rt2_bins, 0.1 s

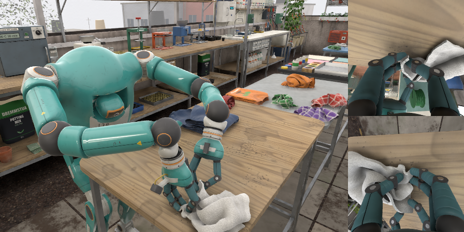R 669 -114 819, 13 15 -98, -99 -6 -14, 11, tips 0 -14 144, 12 15 145, -12 15 145. L 659 -31 829, 17 -51 -84, 95 32 0, 0, tips 0 6 141, 12 -7 144, -12 -9 144. Base. Camera 1024 -510 1317, -65 65 -39, 71 70 -1

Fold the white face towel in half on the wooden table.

0 129 128 128 127 126 128 255 128 131 127 128 126 127 128 126 127 128 128 128 128 128 128 255 128 128 128 128 129 128 128 129 128 128 128 128
